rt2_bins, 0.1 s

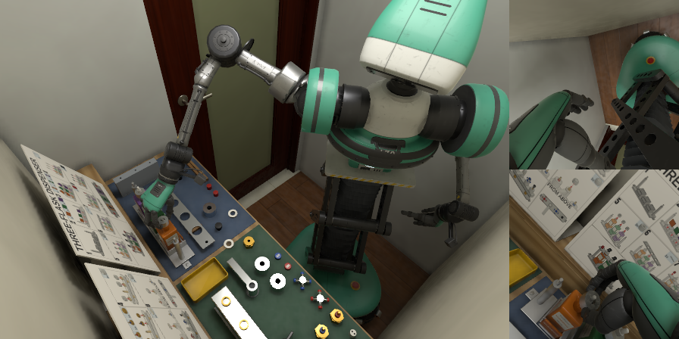R 317 -615 1018, 11 -6 -99, 90 -41 12, 24, tips 16 25 124, 24 63 126, 7 64 125, -10 43 56, -22 41 51. L 25 209 834, -37 -74 -56, 25 -66 71, 96, tips 15 12 123, 21 -106 124, 4 -106 125, -13 -107 122, -28 -104 102. Base. Camera 766 -238 1846, -64 -13 -76, -19 98 0

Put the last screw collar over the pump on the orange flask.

0 128 128 128 130 133 128 233 128 128 128 128 128 128 128 128 128 128 128 128 128 128 128 128 128 128 128 128 128 0 128 128 128 128 128 128 128 128 128 128 128 128 128 128 128 128 128 128
